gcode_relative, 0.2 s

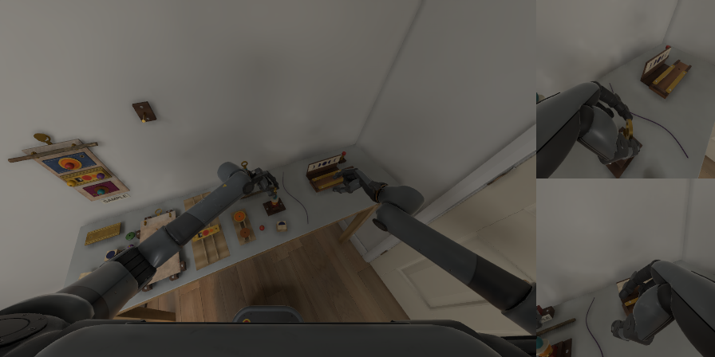R 549 -261 199, 26 68 -68, 95 -29 7, 21, tips 16 20 123, 26 72 125, 6 44 75, -13 40 66. L 565 -24 130, -27 -60 -75, -96 17 21, 17, tips 17 -23 124, 26 -69 125, 6 -45 63, -14 -43 56. Base. Head 0 50. Camera 127 0 729, 64 0 -77, 0 -100 0

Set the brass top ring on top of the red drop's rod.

T1 G91 G1 X0.0 Y0.0 Z0.0 A0.0 B0.0 C0.0 S21.0
T2 G91 G1 X3.9 Y7.3 Z9.7 A0.0 B0.0 C0.0 S24.4
T2 M100 (thumb) -0.1 4.6 0.0
T2 M100 (index) 0.1 -3.7 0.1
T2 M100 (middle) 0.0 0.6 4.0
T2 M100 (ring) -0.2 0.6 3.3
